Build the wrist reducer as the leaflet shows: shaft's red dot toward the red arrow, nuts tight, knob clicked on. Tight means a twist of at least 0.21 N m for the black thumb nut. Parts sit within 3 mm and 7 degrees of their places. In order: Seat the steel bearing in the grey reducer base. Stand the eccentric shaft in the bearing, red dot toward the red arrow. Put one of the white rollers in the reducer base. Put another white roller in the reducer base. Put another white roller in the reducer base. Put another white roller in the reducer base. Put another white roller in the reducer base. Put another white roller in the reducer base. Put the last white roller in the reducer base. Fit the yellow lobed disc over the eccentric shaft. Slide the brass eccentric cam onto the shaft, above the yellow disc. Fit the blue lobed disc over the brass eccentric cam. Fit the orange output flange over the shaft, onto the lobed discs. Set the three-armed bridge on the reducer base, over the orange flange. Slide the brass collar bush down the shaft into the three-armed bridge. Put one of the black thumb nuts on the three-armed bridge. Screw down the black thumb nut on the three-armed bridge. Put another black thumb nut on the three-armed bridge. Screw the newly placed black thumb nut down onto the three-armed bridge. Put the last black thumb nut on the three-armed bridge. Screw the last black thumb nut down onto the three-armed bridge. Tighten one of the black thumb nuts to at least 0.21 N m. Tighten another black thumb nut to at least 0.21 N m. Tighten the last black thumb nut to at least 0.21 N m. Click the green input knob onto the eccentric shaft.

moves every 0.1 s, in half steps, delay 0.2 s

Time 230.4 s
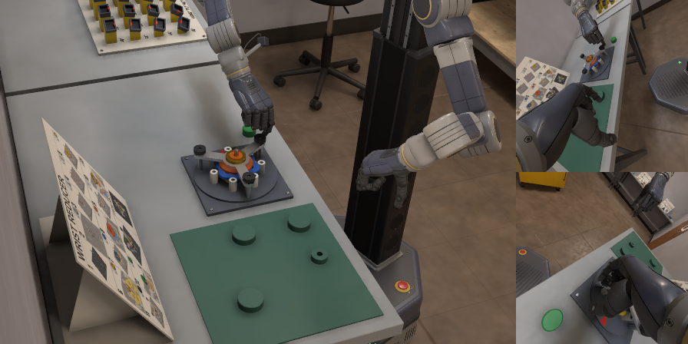C539 R508764617501600502566501425032t515509624i520568625m506543574r490540566l479539560e472714709 L571749543499600500582500443050t515498625i515410625m506456574r490459566l479461560e627736578

R451500490i488522498
R451490492i485517497
R453480490i483511497
R462476486i479503498
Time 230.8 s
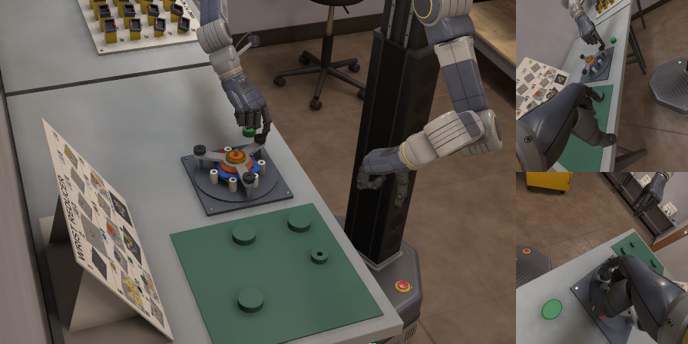C539 R504764619502600502569501428041t515509624i526587626m506543574r490540566l479539560e472714709 L571749543499600499582500443050t515498625i515410625m506456574r490459566l479461560e627736578

Ri475497498
Ri472493498
Ri471489498
Ri470487498
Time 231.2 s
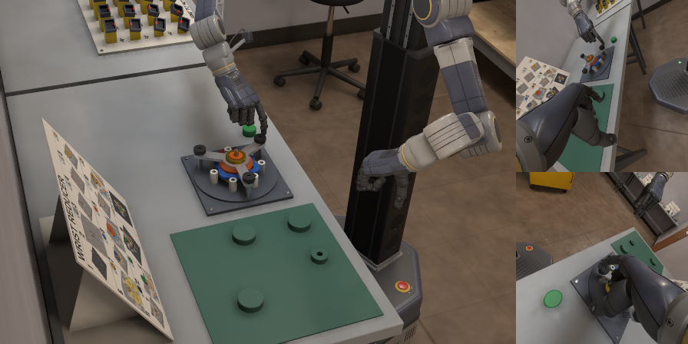C539 R500762620500600503570502428046t515509624i532597625m506543574r490540566l479539560e472713710 L571749542499600500582500443050t515498625i515410625m506456574r490459566l479461560e627736578

Ri471484498
Ri472482498
Ri473481498
Ri474480498
